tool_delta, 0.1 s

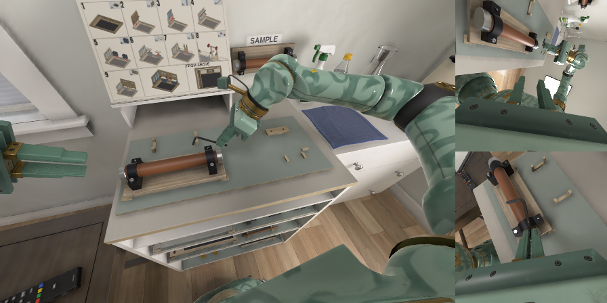R -17 331 323, -57 82 -4, 6 9 99, 4. L -261 230 168, 80 53 28, 50 -85 17, 25. Base. Head -20 49. Camera 444, 0 76 65, 100 0 0

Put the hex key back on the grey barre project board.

R472533499491492514496 L500500499500500500500 B500500500
